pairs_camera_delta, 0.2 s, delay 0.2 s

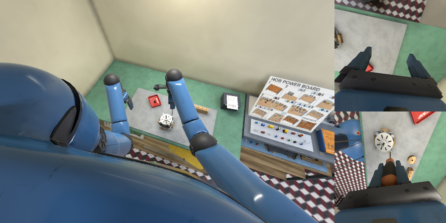R 31 -42 809, 1 50 87, 2 -87 50, 30. L -276 -42 883, 0 50 87, -94 -29 17, 94. Base. Head 25 60. Camera 912, 0 -49 -87

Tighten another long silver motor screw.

R: position x=+0 y=+1 z=+0 rotation rx=-0.1 ry=-25.7 rz=-44.6 grip=-6 | L: position x=+0 y=+0 z=+0 | base forward=+0 left=+0 turn_left=+0.0 | head pan=-0.1 tilt=+0.0
